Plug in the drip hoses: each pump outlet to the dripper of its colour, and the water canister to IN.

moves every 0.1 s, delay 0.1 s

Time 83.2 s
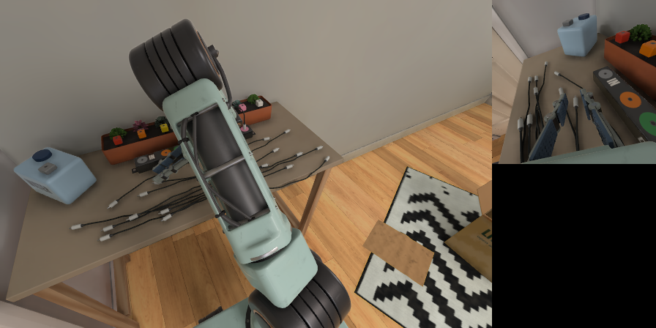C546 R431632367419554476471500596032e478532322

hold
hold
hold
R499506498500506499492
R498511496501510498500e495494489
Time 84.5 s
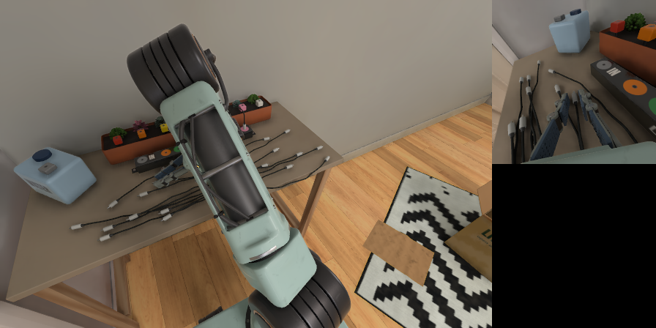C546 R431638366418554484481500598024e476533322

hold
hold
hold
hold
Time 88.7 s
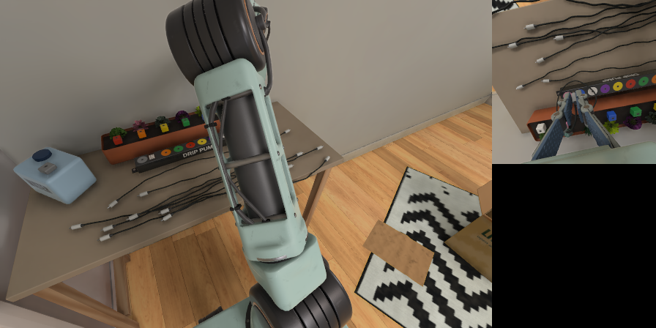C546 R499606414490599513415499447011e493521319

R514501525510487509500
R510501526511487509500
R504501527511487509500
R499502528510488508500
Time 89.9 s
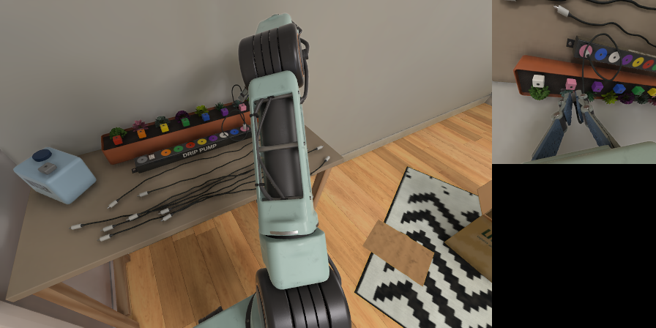C546 R498608445457585531441500419011e510535338

hold
hold
R501503500
R501506501
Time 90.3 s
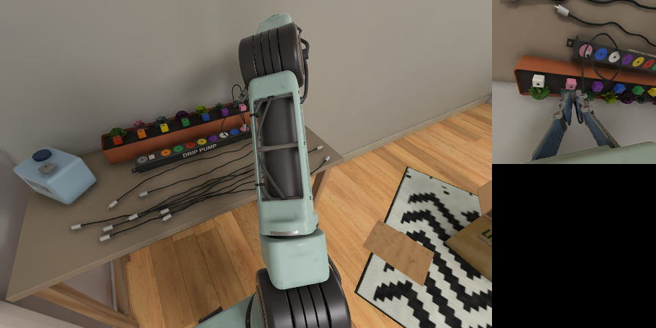C546 R498608445457585531441500419011e510535338

R501507502501500500500
R501506502
R501505501
R500504500
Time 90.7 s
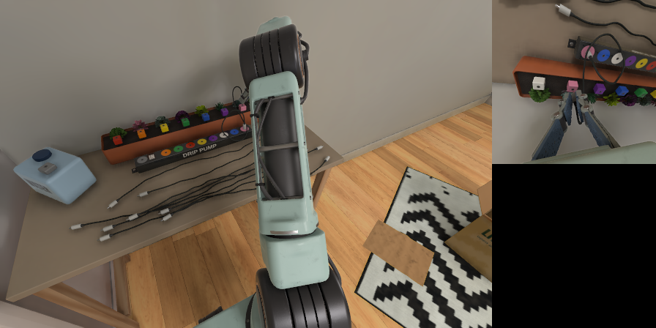C546 R499611446457584532441501419011e511536338

R500503500
R500503500
R500504500
hold
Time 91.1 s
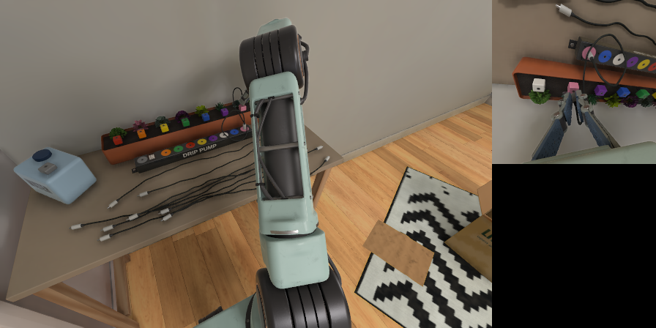C546 R499612446457584532441501419011e511536339

hold
R499503500500504499500
R498504499500508499500
R498506499499511500500
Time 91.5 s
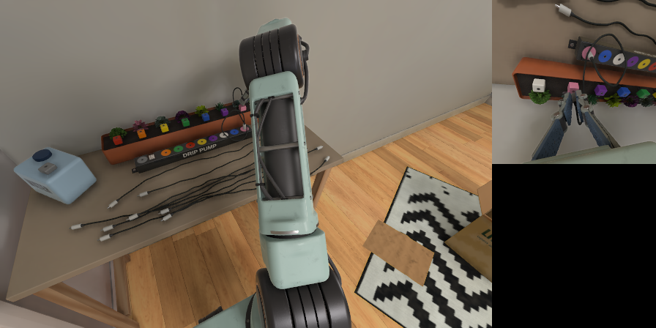C546 R499612446458584534440502420011e510535338

R499508499498513500500e485494492
R498510498498515499500e482494491
R498510498499516499500e482494490
R497510498498518500500
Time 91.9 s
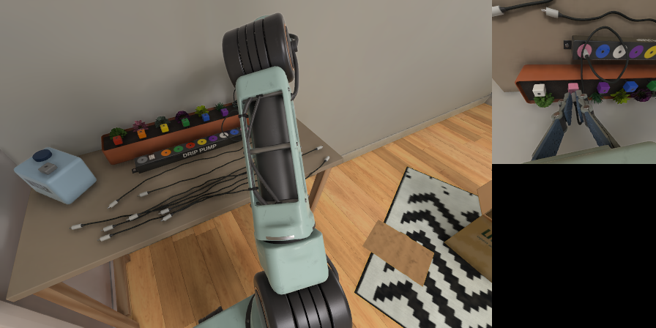C546 R498613445466584541425502434011e504531333

R497509498498517500500
R498508499498510500500
hold
hold
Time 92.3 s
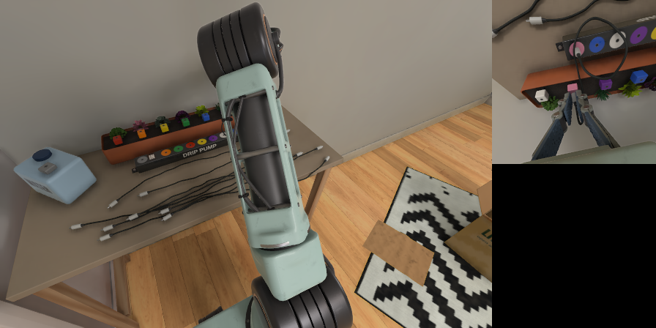C546 R498613445476584548412502452011e498528329

R500508499500496500500
R501508499501492501500
R501508499501491501500
R501508500501493501500
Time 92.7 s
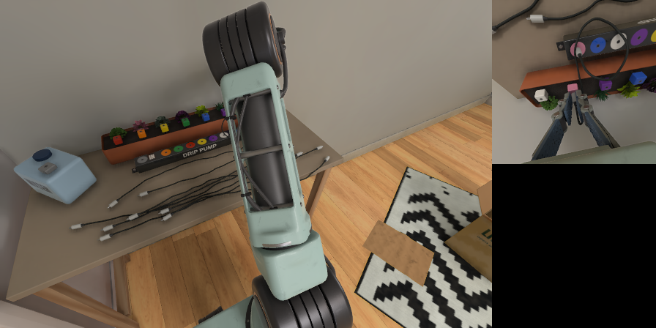C546 R498613445472583548415502447011e500528329

R500507499500502500500
R499507499499510500500
R500507499499502499500
R501506500499490499500
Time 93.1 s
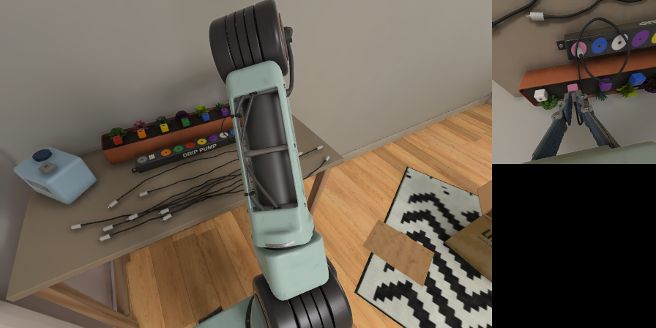C546 R498614445472581551414502449011e501526328

R501506500498490500500
R501506500
hold
hold
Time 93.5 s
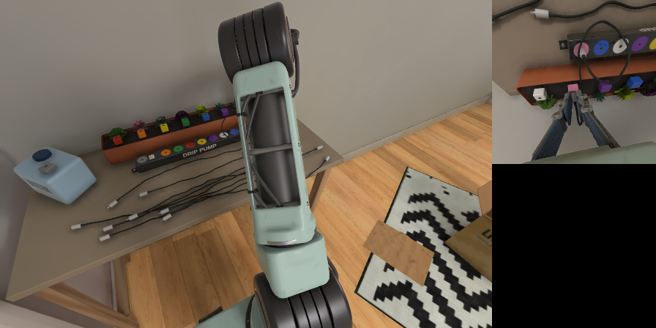C546 R499614445467581548420502440011e504528330

R500502500
R499499501499500500500
R499498501500500500500
hold
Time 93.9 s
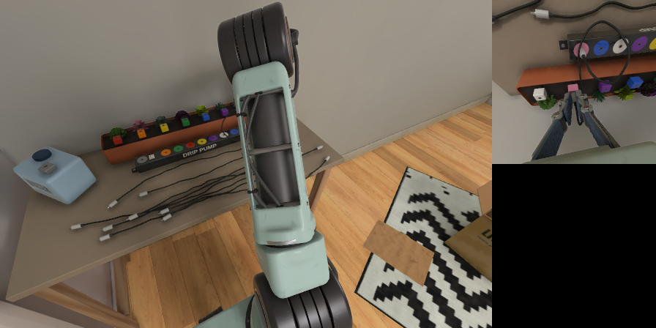C546 R499614445467582547420502441011e504528330

hold
R500499501
R500499501500500500510
R499500501500500500506
R500500500
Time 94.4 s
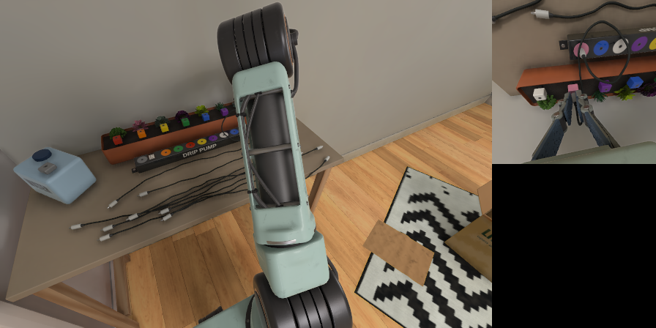C546 R498614445467582547420502440012e504528330

hold
R500499500
R496490504
R494482508
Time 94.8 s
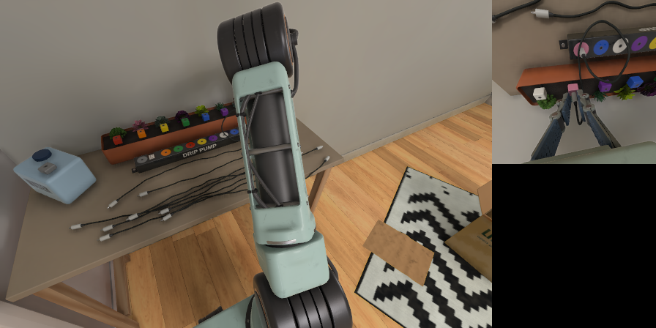C546 R498613445467582547420502441017e504528330

R496486505
hold
R500500500
R500500500500500500483
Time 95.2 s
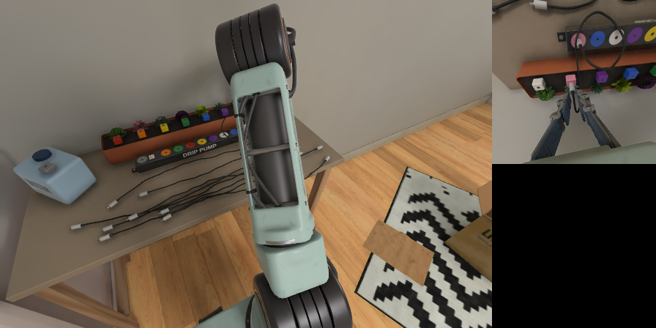C546 R497608447467582547420502440017e503528330

hold
hold
hold
hold
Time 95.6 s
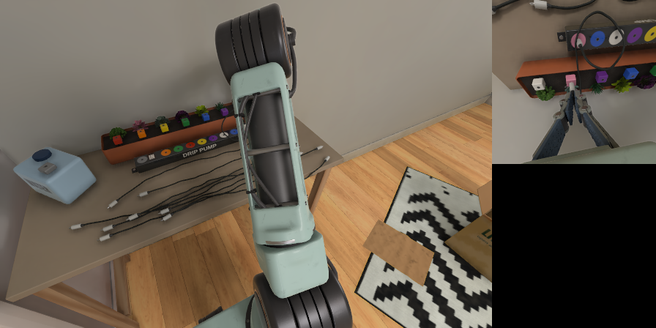C546 R497608447467582547420502440006e503528330

hold
R500501500
R500502500
R500505500499500500500
R500507500
R500509500499501499500
R500509500499507499500
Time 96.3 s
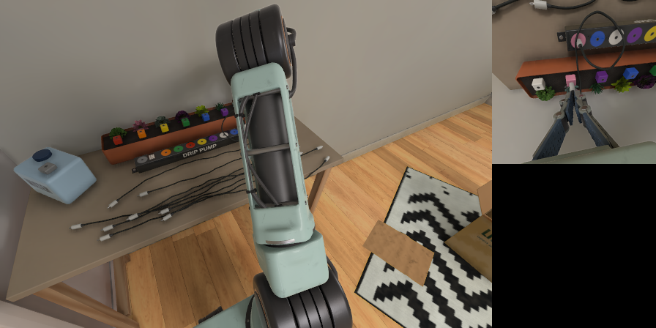C546 R497608447467582547420502440005e503529331

R500508500498513500500
R500508500499510500500
hold
hold
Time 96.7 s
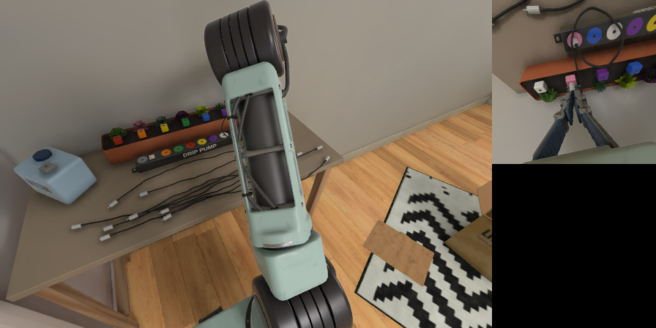C546 R497608447473582551413502451005e500527329

R500504500
R499500500499500499500
hold
R500499500
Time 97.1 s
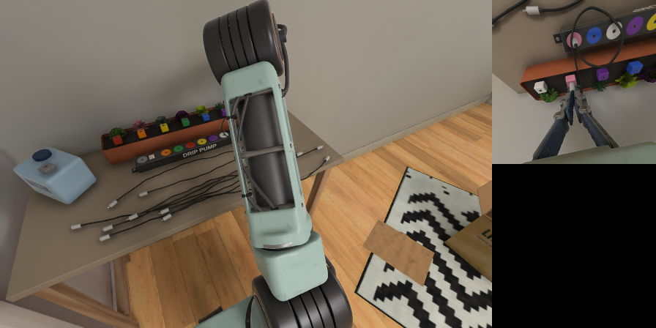C546 R497608447474582550413502451005e500527328

hold
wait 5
R500498500500500500518
hold
hold
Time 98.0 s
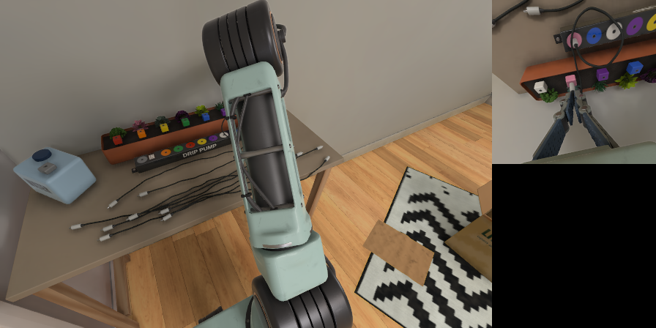C546 R497608447474583550413502451005e499527328

R500501500
hold
hold
R502494496e497497497
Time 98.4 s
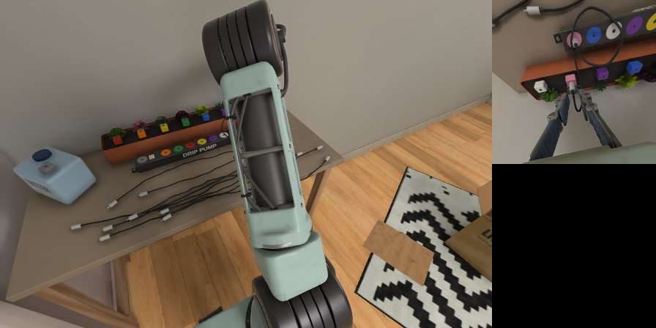C546 R497608447474583550413502451024e499527328

R505484490500500499500
R506478487498497495500
R507479488496493489500
R505482490495491485500
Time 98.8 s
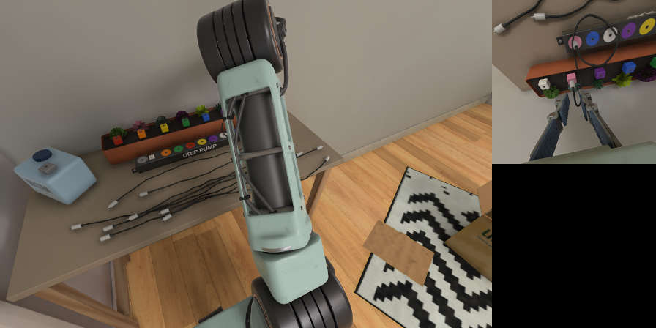C546 R499602444476584549414504450024e498524325

R505482489494491484500
R505483489494491484500
R507483489494491484500
R507485488494490484500
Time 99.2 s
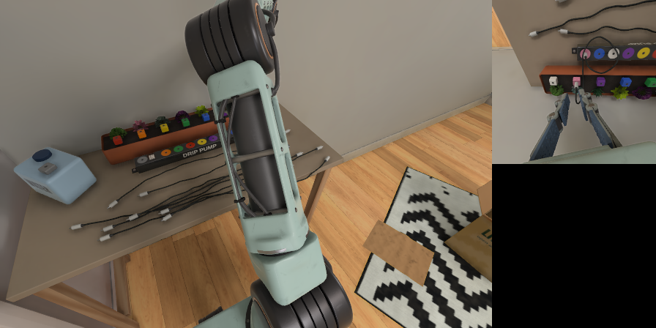C546 R501594439490591539424519437024e495525324

R509487488495491484500
R510490488495491484500
R512493487494491484500
R514498487494490484500
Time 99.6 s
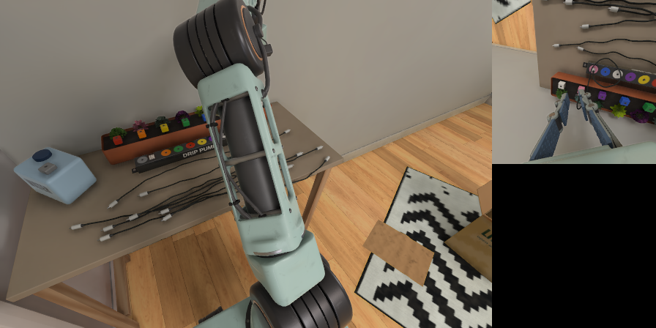C546 R505588433508595531440530425024e492526323

R515502487494490484500
R515505488495491484500
R515508489495491484500
R514510490494491484500e484504496
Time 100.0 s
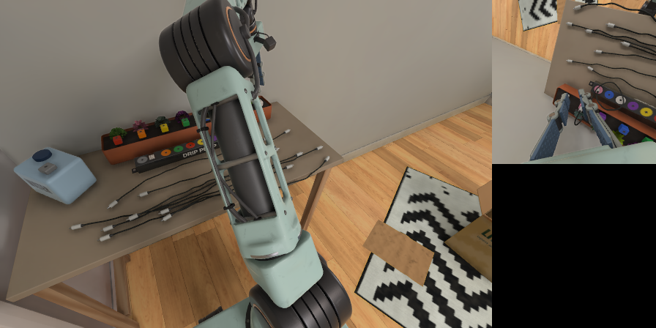C546 R511588428526593526460535415024e488526321

R513513491494491484500e483506496
R512515492494491484500e484506495
R512516492494491484500e484506495
R511518494495490484500e482507496
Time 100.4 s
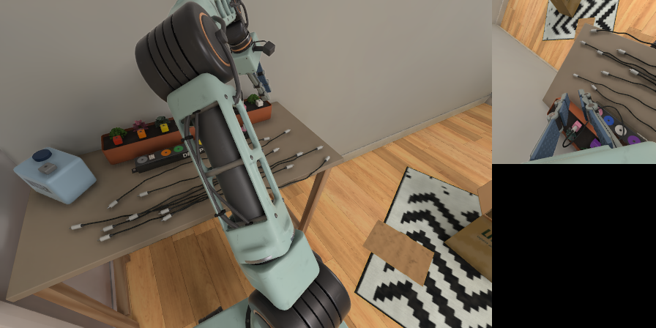C546 R517593423545587523482534408024e481527319

R509520495495490484500
R508520495494491484500
R506522496494491484500
R502523496495491484500
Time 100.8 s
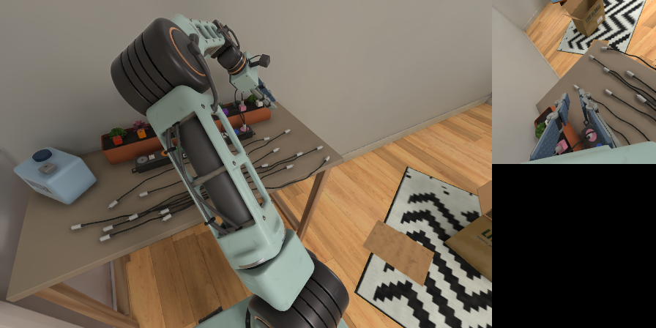C546 R522602421561576524504528404024e473531318

R498524496495490485500
R495524497495490484500
R492523498495491484500
R486528497496493487500
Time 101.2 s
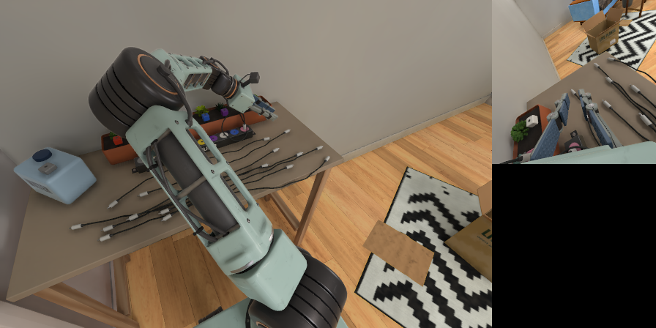C546 R522612419574561529523517404024e462539317

R479535496497496493500e476530498
R475536495499498497500
R475530496
R482520497
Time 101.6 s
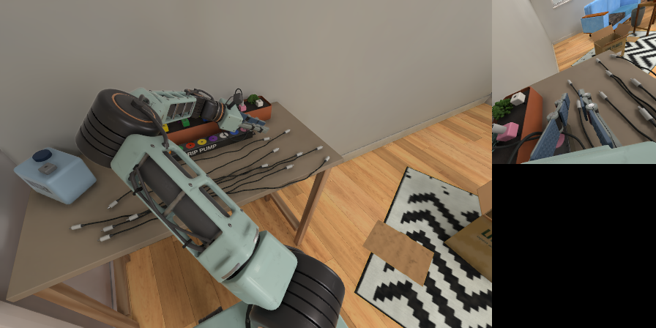C546 R514626418579552532532509406024e452552315

R492510499
R499502500
hold
hold
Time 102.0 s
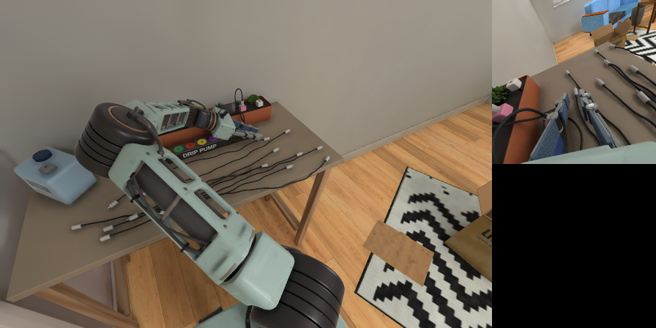C546 R509632417579552532532509406024e450556315

R508503502499499500494
R517507505
R521509506500499500500
R519509505500498500500
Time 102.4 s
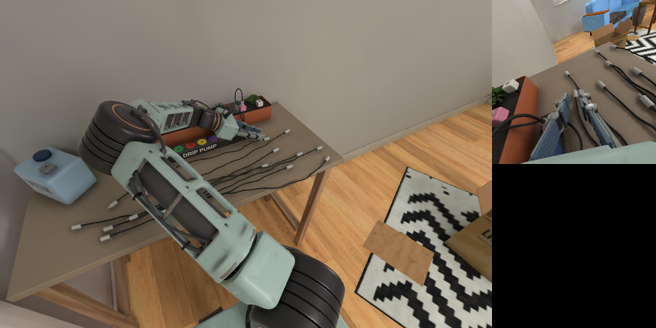C546 R513633418579553532533508406019e451556317

R512510503
R503512502
R499510501
R499506501
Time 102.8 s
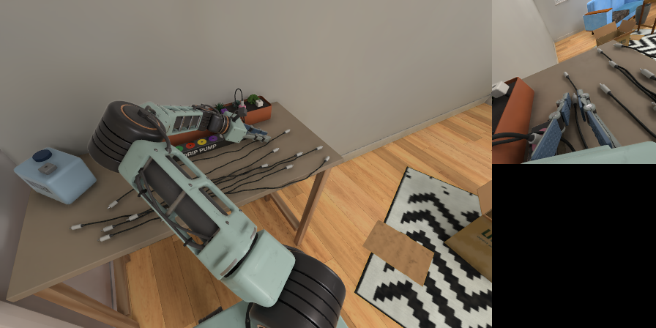C546 R518637419578553533535508407018e452558320

hold
hold
R500503500500500501482
hold
hold
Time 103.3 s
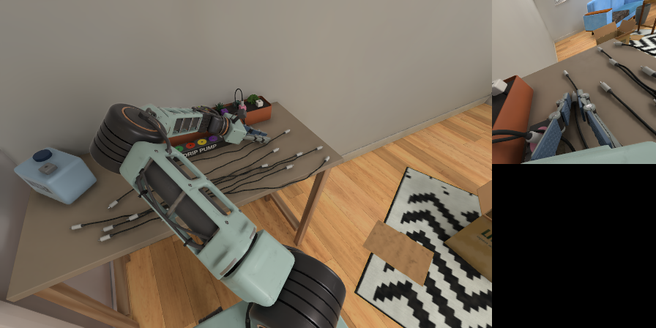C546 R518638420578552533535508407018e452559320

hold
hold
hold
R499492501501501503500
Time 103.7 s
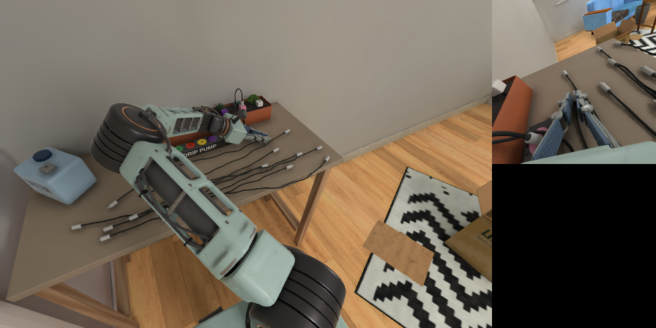C546 R518638420578552533534508406011e452559320

R499481501503504506500
R501471500504507509500
R500469500505509512500
R499468499506511513500e518472497
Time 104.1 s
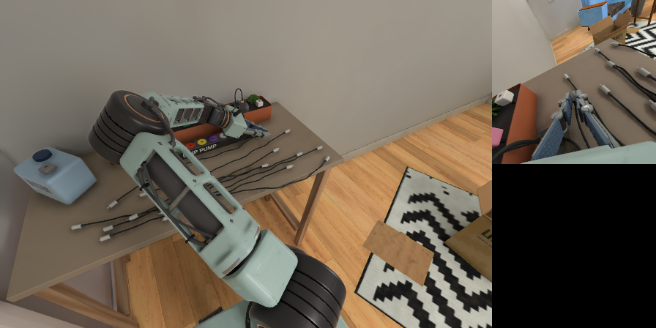C546 R518631420576558531528514405011e455552319

R499468497506511513500e517475496
R497468496506510513500
R497468495506511513500
R496470495506511513500
